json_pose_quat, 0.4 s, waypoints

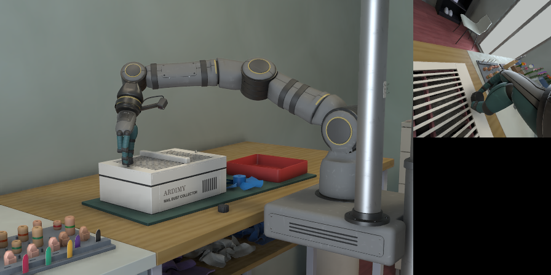R 476 316 127, 0 0 -100, -48 88 0, 11, tips 12 22 104, 13 55 105, 5 37 53. Base. Camera -517 1225 385, 63 -76 -15, -77 -63 -1
{"arm": {"position": [0.476, 0.316, 0.127], "rotation": [0.001, 0.248, -0.969, -0.002], "gripper": 0.011, "thumb": [0.012, 0.022, 0.104], "index": [0.013, 0.055, 0.105], "middle": [0.005, 0.037, 0.053]}, "base": [0.000, 0.000, 0.000]}

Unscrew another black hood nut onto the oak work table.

{"arm": {"position": [0.476, 0.316, 0.133], "rotation": [0.002, 0.248, -0.969, 0.000], "gripper": 0.000, "thumb": [0.014, 0.035, 0.101], "index": [0.015, 0.042, 0.102], "middle": [0.005, 0.037, 0.054]}}
